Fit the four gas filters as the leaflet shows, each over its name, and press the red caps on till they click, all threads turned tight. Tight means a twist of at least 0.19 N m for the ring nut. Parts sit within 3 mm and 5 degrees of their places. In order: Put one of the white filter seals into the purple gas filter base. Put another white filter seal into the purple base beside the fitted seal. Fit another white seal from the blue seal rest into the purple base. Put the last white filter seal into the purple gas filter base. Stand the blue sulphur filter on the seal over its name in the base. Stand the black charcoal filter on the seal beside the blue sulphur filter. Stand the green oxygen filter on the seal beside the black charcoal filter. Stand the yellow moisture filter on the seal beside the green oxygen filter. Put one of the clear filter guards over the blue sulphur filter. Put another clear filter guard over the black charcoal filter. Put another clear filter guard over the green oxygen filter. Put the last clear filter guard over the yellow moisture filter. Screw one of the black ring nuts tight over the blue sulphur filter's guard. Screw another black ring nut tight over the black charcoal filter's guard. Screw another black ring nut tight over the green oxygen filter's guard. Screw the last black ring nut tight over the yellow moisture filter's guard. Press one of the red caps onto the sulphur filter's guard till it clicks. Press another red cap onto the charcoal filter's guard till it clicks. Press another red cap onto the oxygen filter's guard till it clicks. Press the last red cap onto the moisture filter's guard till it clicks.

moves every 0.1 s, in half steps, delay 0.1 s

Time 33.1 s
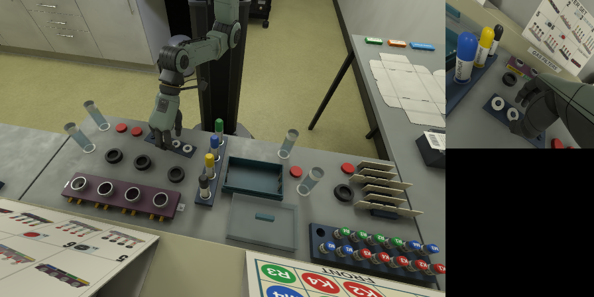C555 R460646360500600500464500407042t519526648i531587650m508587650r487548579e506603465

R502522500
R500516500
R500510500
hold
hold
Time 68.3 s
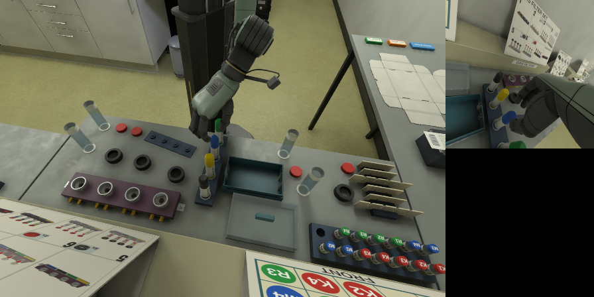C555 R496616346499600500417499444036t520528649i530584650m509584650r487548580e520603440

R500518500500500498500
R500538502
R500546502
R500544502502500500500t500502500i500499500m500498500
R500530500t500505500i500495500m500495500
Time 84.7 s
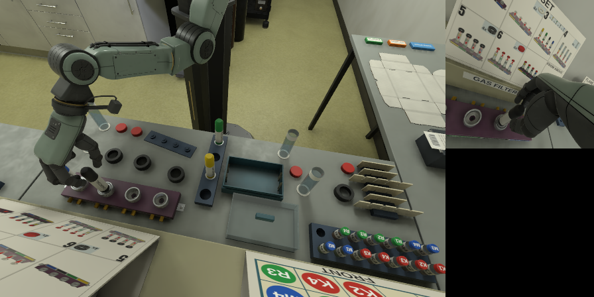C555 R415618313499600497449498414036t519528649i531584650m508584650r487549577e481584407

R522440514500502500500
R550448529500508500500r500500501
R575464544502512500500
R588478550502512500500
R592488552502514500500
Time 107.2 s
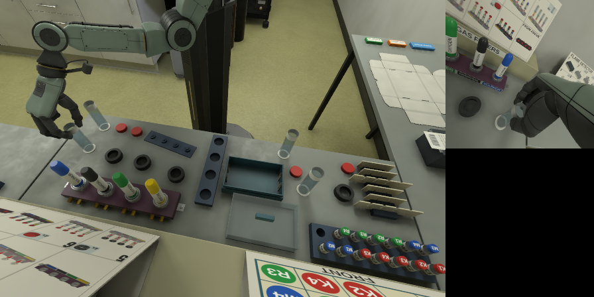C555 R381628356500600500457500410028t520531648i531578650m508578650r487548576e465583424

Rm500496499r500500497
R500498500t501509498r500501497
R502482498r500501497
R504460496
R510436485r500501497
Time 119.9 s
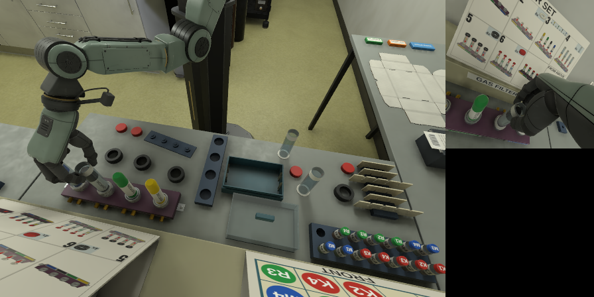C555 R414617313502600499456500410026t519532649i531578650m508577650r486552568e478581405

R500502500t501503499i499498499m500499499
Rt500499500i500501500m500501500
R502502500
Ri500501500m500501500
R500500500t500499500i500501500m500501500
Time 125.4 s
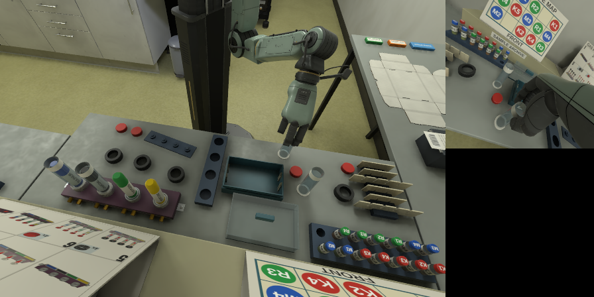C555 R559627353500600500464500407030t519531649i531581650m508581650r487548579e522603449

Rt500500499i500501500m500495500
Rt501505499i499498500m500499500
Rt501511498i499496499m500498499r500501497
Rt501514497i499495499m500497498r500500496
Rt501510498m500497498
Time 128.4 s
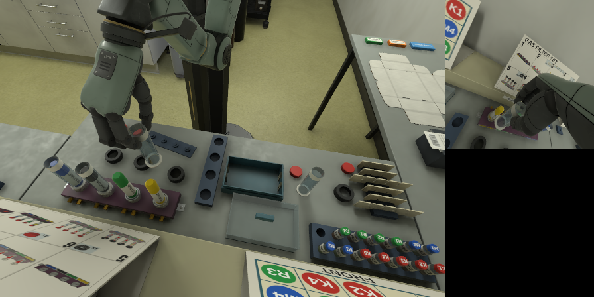C555 R456583316500600501458501409027t519533649i531579650m508579650r486552568e494585400

R406498466498504502500
R427512474
R454522481
R479516490
hold
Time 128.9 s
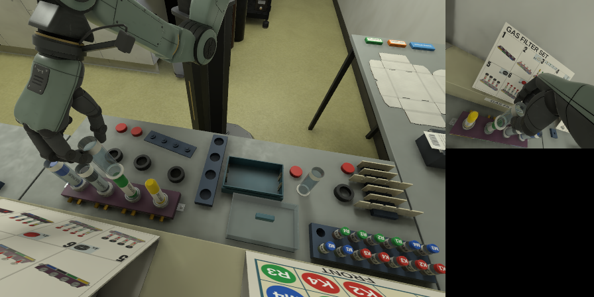C555 R436585309501600501457501410027t519533649i531579650m508579650r486552568e483578395

hold
hold
hold
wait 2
R502500500
hold
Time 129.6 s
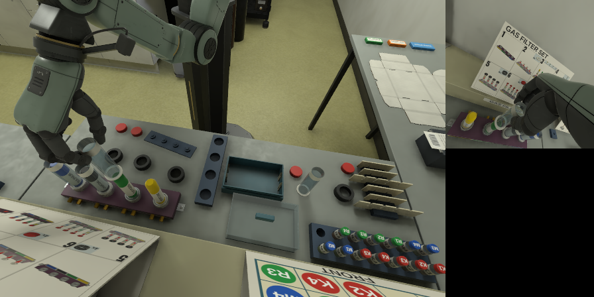C555 R436585309500600501456500410027t519533649i531579650m508579650r486552568e483578396

hold
hold
R503512506496500500500
R505524509492500501500
R503530508
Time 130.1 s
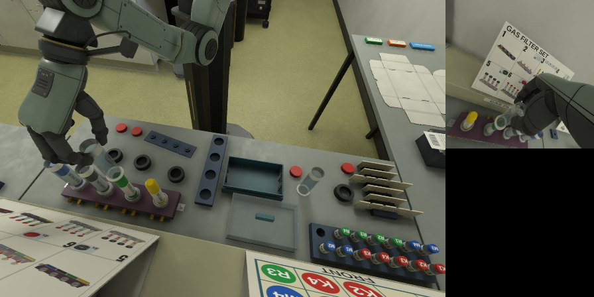C555 R436587309500600499456499410027t519533649i531579650m508579650r486552568e484579397

R500534502
R500548500
R502558500
R502562500
R502564500
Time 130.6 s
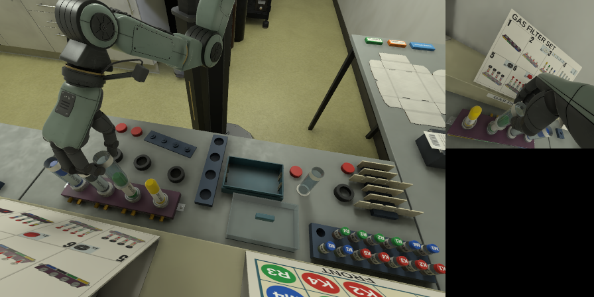C555 R436600310500600497456497410027t519533649i531579650m508579650r486552568e487584403

R500564500
R500562500
R500548500
R500532502
R500516502
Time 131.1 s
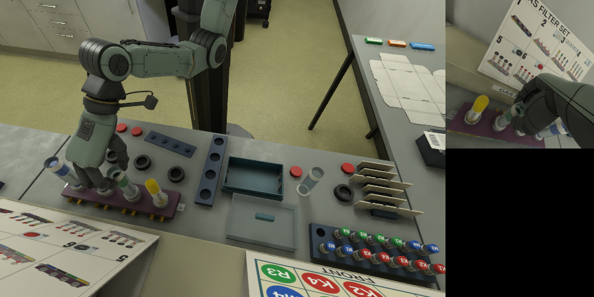C555 R436615309500600497456497410027t519533649i531579650m508579650r486552568e490588407

hold
hold
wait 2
R500498500
R500496500
hold
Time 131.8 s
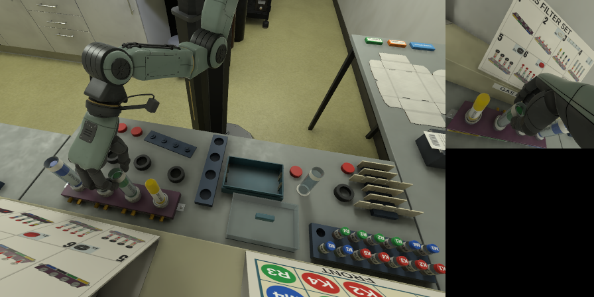C555 R436617310499600497456497410027t519533649i531579650m508579650r486552568e491589408

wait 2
R500500500t501507499i500497499m500497499
R500502500t499500500i500499500m500499500
Rt500499500i500501500m500501500
R500502502
Rt500500499i500501500m500502500
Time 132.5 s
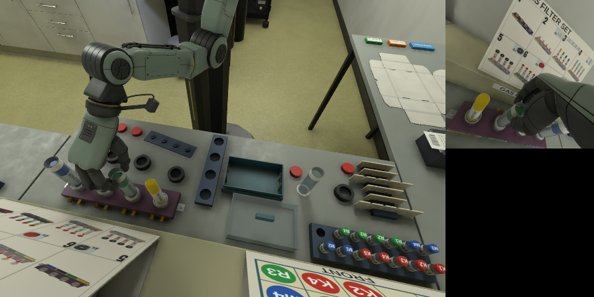C555 R436617310499600497456497410029t519531649i531580650m508580650r486552568e491589408

Rt500499500i500502500
R502500500t500495500i500506500m500505500r500500501
Rt501493500i500507500m500507500r500498505
R500500500i500505500r500499506
Rt501497500m500503500r500499506
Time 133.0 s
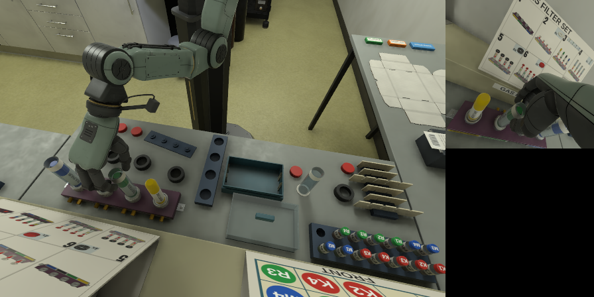C555 R437617310499600497456497410039t519527649i531586650m508585650r487552569e491589408

R500488500r500499506
R500470500r500498505
R510452501r500498504
R527440503r500499503
R553444504
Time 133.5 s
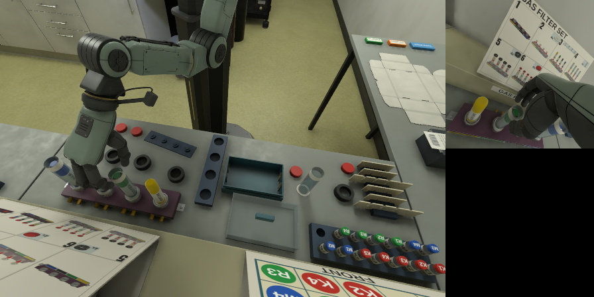C555 R437611310499600497456497410044t520524649i531588650m508588650r487549578e490588407

R579458505
R597474505
R605484506
R605492506
R605494506502500498500
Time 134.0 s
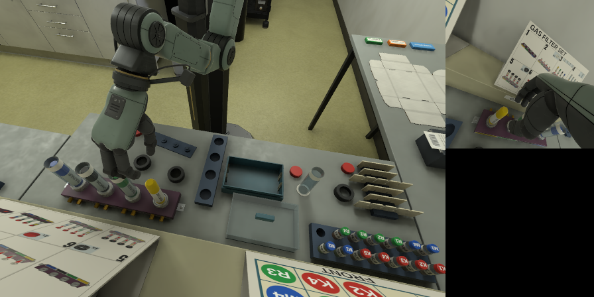C555 R459600311499600497456497410044t520524649i531588650m508588650r487548580e499591408

R605498506
R605500504
R604502498
R604506492
R603506488
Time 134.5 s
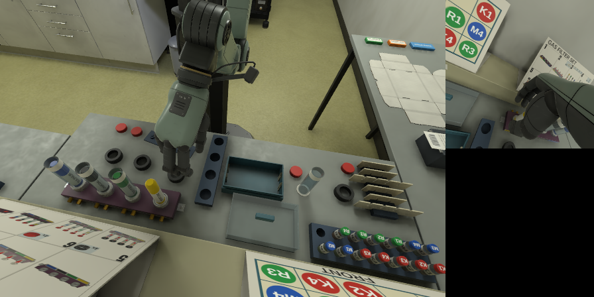C555 R488600312499600497456497410044t520524649i531588650m508588650r487548580e512594411

R603506488502498498500
R604508490
R604510492502500500500
R604512498
R603512502
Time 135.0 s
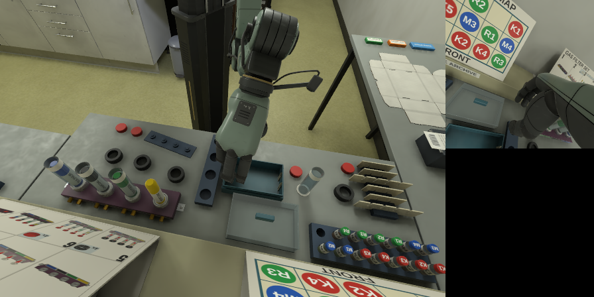C555 R517602309500600498456498410044t520524649i531588650m508588650r487548580e523594410

R601514507
R602516509
R600520515502500498500
R601522519
R597528521
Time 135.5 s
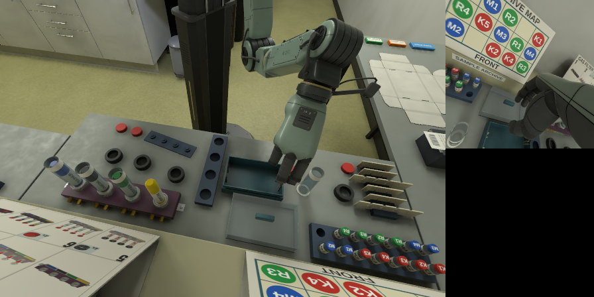C555 R546606312500600499456499410044t520524649i531588650m508588650r487548580e533594411

R593534524
R577538523
R550538516
R525528509
R508512503
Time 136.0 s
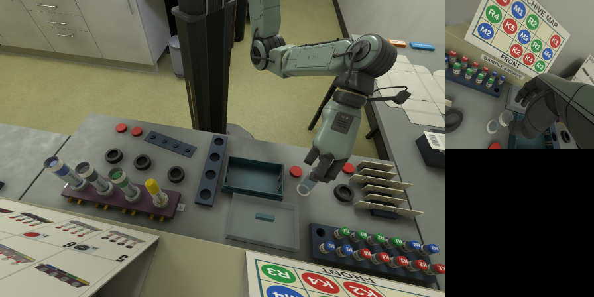C555 R568616317500600499456499410044t520524649i531588650m508588650r487548580e540595416

hold
hold
R500518500
R502534500502498502500
R502540502
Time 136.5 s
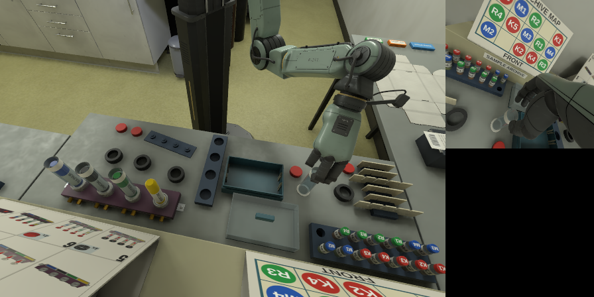C555 R569619318500600499456500410044t520524649i531588650m508588650r487548580e540595417

R502538502t500502500i500498500m500498500
R500528500t500505500i500495500m500495500
R500514500
R500506500t500504500i500495500m500495500
R500502500t500504500i500495500m500495500
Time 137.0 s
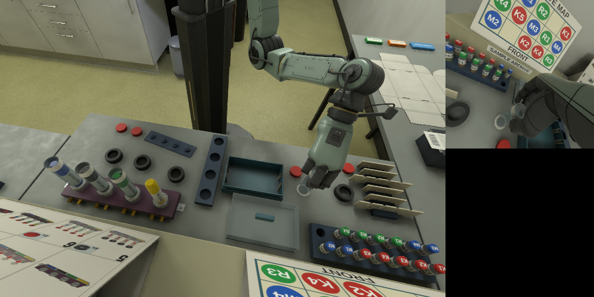C555 R570627318500600500457500410037t520528649i531584650m508584650r487548580e539596419

Rt500504500i500495500m500495500
R500500500t500504500i500495500m500495500
Rt500499500i500494500m500500499
Rt500504499i499498499m500498499r500500499
Rt500510498i499497499m500496499r500500497
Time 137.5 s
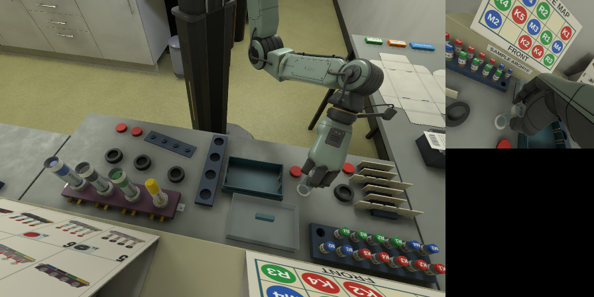C555 R570628318500600500457500410029t520530649i531578650m508579650r487548580e539596419

Rt501514497m500495499r500500496
Rt501510498m500496499
Ri499495499m500495498r500500497
R498498500r500500497
R494480501t500510498r500500497
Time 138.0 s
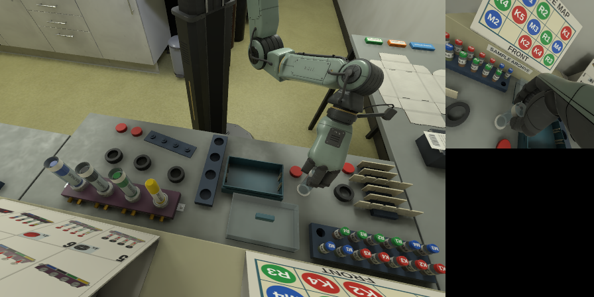C555 R570628318500600500457500410027t520532649i531578650m508579650r487548576e539596419

R488458499r500501497
R465440494r500501497
R439430491r500501497
R422432491t500511497i500494498m499494498r500501497
R414442490t501513497r500501497
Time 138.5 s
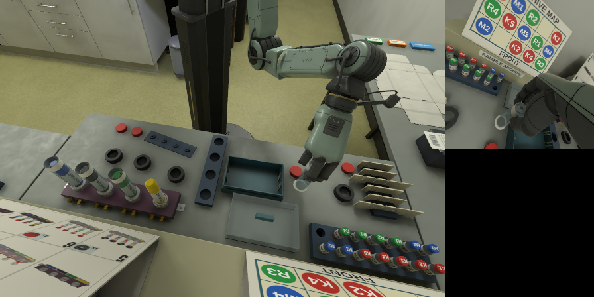C555 R562615317500600500457500410027t520532649i531578650m508578650r487550571e538595416

R410448488i499494498r500501498
R406452489r500501498
R406456489r500501499
R404460489
R402462487
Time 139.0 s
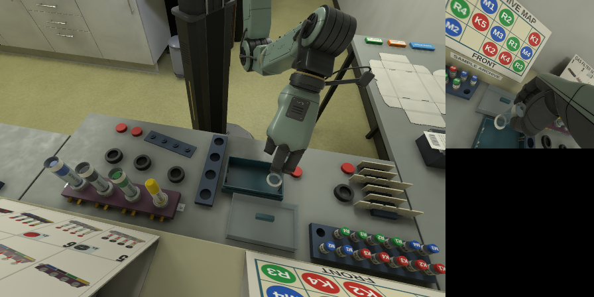C555 R537601314500600500457500410027t520532648i531578650m508578650r486551567e530594411

R402464489
R404466489
R402466487
R400468487
R400470489
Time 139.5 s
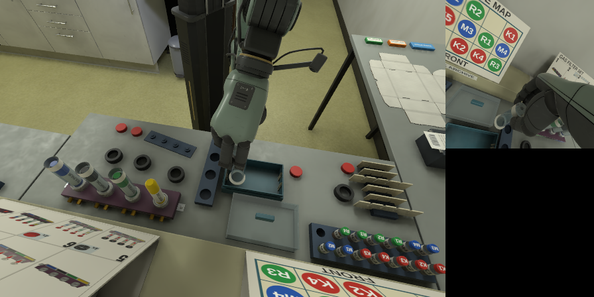C555 R509591310500600500457500410027t520532648i531578650m508578650r486551567e519591403

R400474489
R400476487
R400478487
R398482489
R398488489
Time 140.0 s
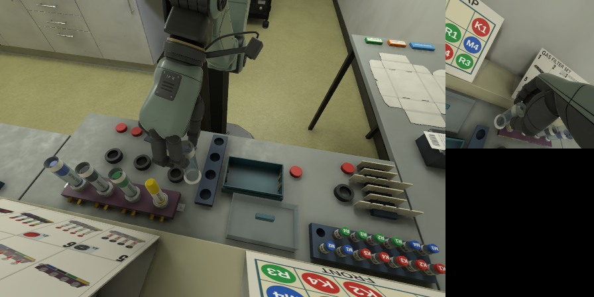C555 R481584307500600501457500410027t520532648i531578650m508578650r486551567e506586396

R402494489
R424508490
R451518495
R478514499
hold
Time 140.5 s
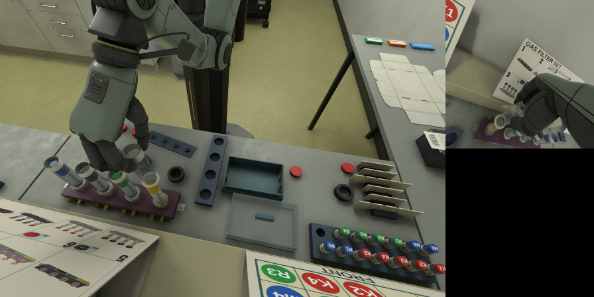C555 R458585304500600501457501410027t520532648i531578650m508578650r486551567e494581394

Rt500512497m500493497
hold
R502502500
R504512502500500502500
R504522504500500504500
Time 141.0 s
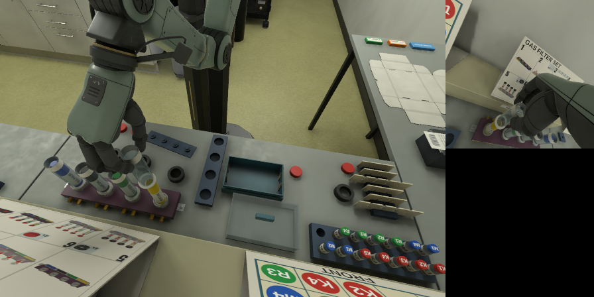C555 R458585304500600500457500410027t520532648i531578650m508578649r486551567e494582395

R504530504
R502536502
R500546500
R500558500
R500562500
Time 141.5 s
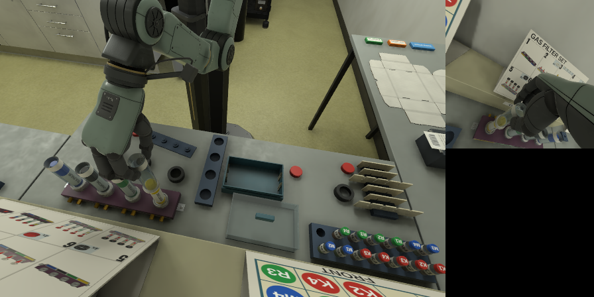C555 R458595305498600501457500410027t520532648i531578650m508578649r486551567e497585399

R500564502
R500562502
R500560502
R500546500
R500532500
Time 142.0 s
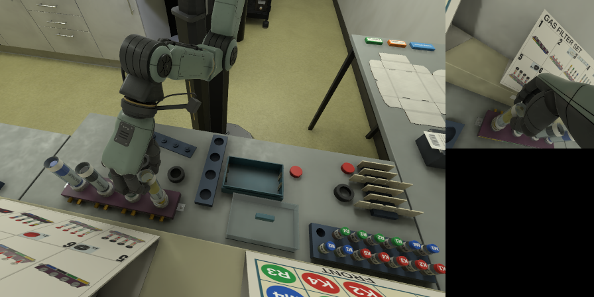C555 R458612305498600501457500410027t520532648i531578650m508578649r486551567e500590406

R500514500
hold
hold
R502502500t500510498i500496499m500495499
Rt500503500i500499500m500498500
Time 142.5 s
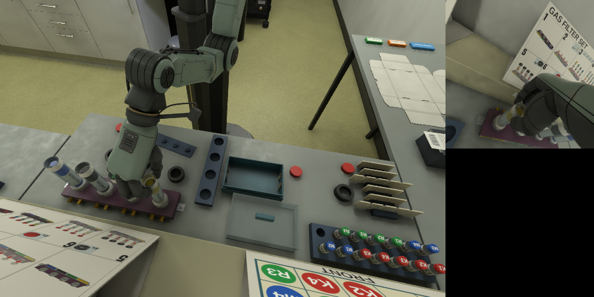C555 R458616305498600500457499410027t520532648i531578650m508578649r486551567e500591407

R500502500t500499500i500501500m500501500
hold
R500500502i500501500
Rt500499500i500501500m500501500
Rt500497500i500503500m500503500
Rt500493500i500508500m500508500r500499504
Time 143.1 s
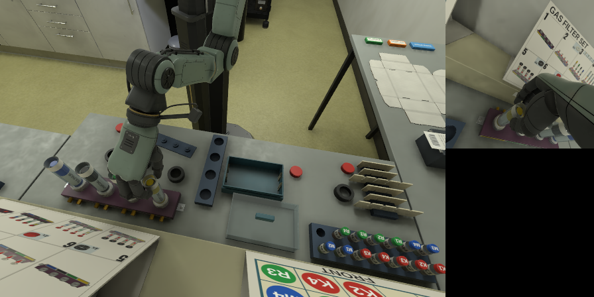C555 R458617305498600500457499410031t520530649i531579650m508580650r486551567e500591407

Rt500495500r500499506
Rr500499506
Rr500499507
R500484500r500499506
R500464500r500498505
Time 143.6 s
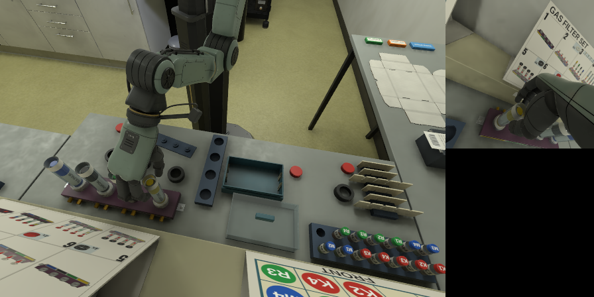C555 R458617305498600500457499410044t519524649i531587650m508587650r487550574e500591407

R500454500t500501500r500499503
R500454500
R500468500
hold
R500498500
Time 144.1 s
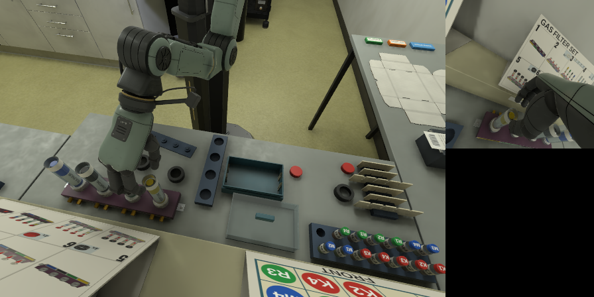C555 R458607305498600500457499410043t519525649i531587650m508587650r487548580e499589404

hold
hold
Rt500497501i499504501m500498499
Rt500487502i497515503m499482488
Rt500474501i495528501m499471469
Rt500468499i494531498m500469452
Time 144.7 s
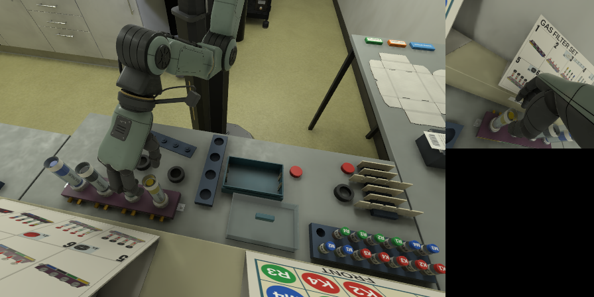C555 R458607305498600500457499410050t519517650i529597652m507576643r487548580e499589404

Rt500474497i493522496m502483455
Ri493511497m501493475
Rm500499488
Rm500500495
Rt500501500i499499500m500501497
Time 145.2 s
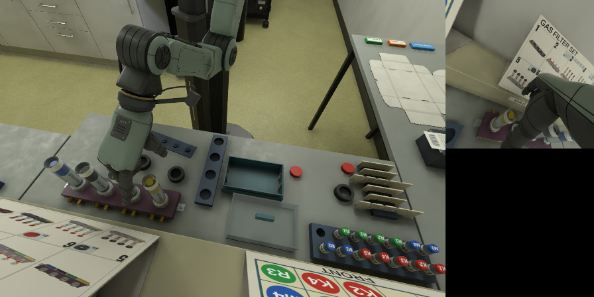C555 R458607305498600500457499410081t519487647i520624649m508552592r487548580e499589404

R497488510498502500500t500504501i500496501
R493472523498506498500t500508501i500493501
R475472543493512493500t500510501i500492500
R453484562489518489500t500511500i500494499
R436504572488522487500t500510500
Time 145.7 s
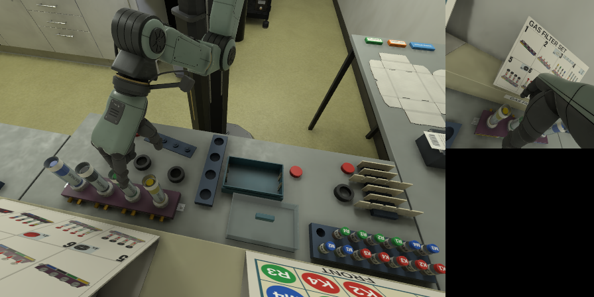C555 R454602311501600496451497413066t520496649i519612652m508553590r487548580e498590406

R429522568486524485500t500511500i500496499
R428538560486524485500t500511500i500493500
R430546556486524485500t500505500i500490500
R432550554486524487500t500504500i500496500
R432554554486524487500t500503500i500496500
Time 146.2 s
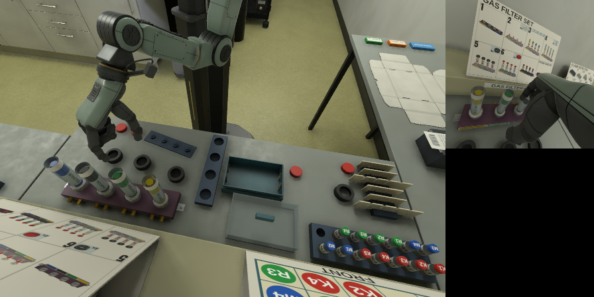C555 R435610328512597481432495427047t519510649i519602650m508553590r487548580e495595421

R433558552486524487500t500502500m500500499
R435562550486524487500t500499500i500500499
R437564545486524487500t500500501i500500499
R438566543486524487500t500506500i500495500r500500499
R444570541488524487500t500501500i500499501m500500501r500500501
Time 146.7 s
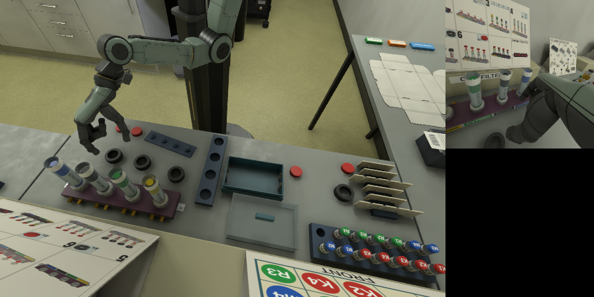C555 R417627341519592465417496445046t520512649i520600649m508553589r487548580e495598432

R448574538489524489500t500500499i500497500r500500501
R463566526491518493500t500498500i500501500r500500501
R479550514494512497500i500501500
R493528505
R498510502
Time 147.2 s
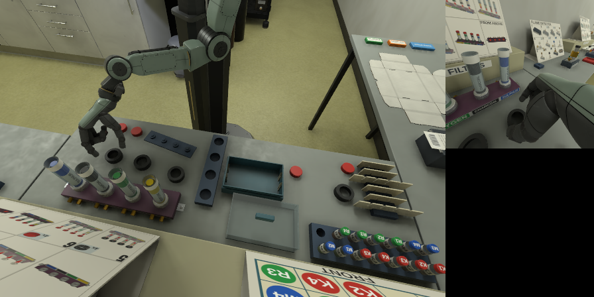C555 R407643348520586454409500459043t519513649i519598650m508553590r487548580e494599436

hold
hold
R500512500
R500524500502500498500
R500528500
R500524500t500502500i500499500
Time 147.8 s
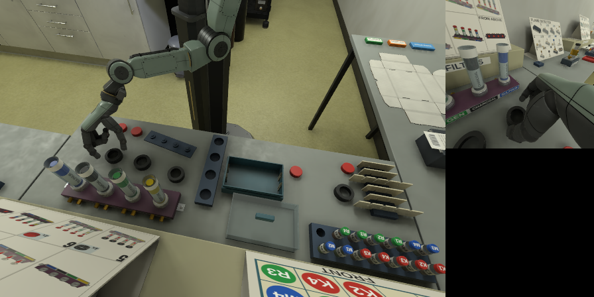C555 R407646348520587454409500459043t519513649i519599650m508553590r487548580e494599436

R500518500t500505500i500495500
R500512500
R500508500t500504500i500495500
Rt500504500i500495500
Rt500504500i500495500
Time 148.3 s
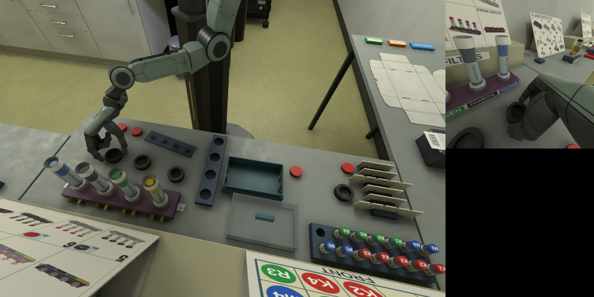C555 R406651348521587455409501459036t520518649i520594650m508553590r487548580e493599436

R502500500t500504500i500495500
Rt500500499i500498500
Rt501507499i501492499m500500498r500500498
Rt501514498i502485497m500499496r500500496
Rt501519497i502481496
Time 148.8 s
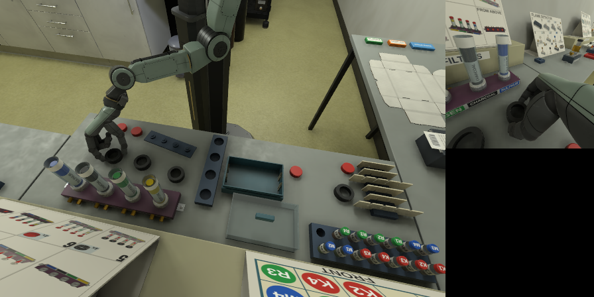C555 R407651348521587455409500459032t519520648i520590650m508553590r487548580e494599436

R500496500t501519497m500500496r500500496
R498480500t501521496i502481496m500500496r500500497
R496458496m500500496r500500497
R491432489m500500496r500500497
R486412483t502520497m500500496r500501497
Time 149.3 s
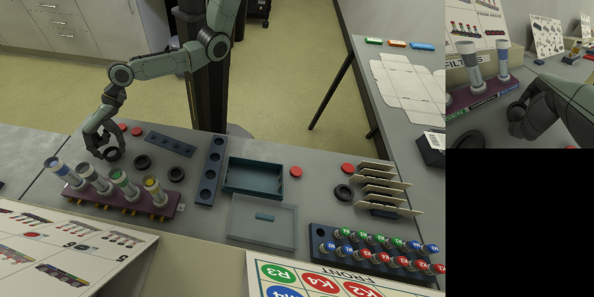C555 R406647348520587455409500459030t519521648i519589650m508552583r487549574e493598435

R483404476
R481404472m500500496r500501497
R478408466
R475410461m500501498r500501497
R474416453
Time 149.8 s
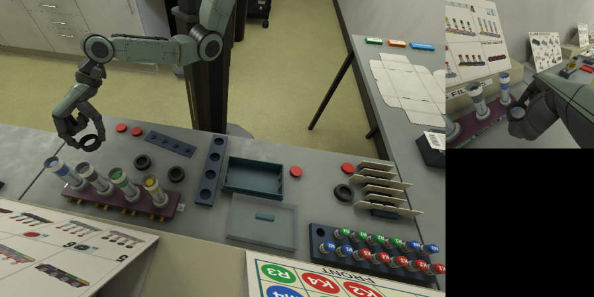C555 R401621341520587455409500460030t519521649i519589650m508552577r487550570e485595429

R474424445m500502499r500501498
R472446431
R473472423
R480498434
R487514453
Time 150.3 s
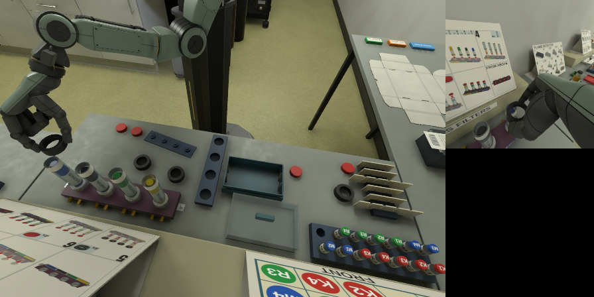C555 R394605324521587455409501459031t519521649i519589650m508554576r487551567e473584416

R495512476
hold
hold
hold
hold
